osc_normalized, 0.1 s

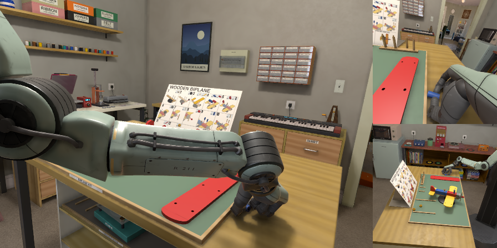R 77 -620 -1, 42 6 -91, 15 -99 0, 2, tips 22 39 128, 25 68 130, 8 52 78, -14 50 70. Base. Camera -340 -254 332, 89 -41 -22, -41 -91 5

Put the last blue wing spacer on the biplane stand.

[-0.001, 0.000, 0.026, 0.000, 0.000, 0.000, 1.00, 0.002, -0.017, 0.003, 0.000, 0.000, 0.000, 0.000, 0.000, 0.000, 0.000, 0.007, -0.003, 0.000, 0.000, 0.000]
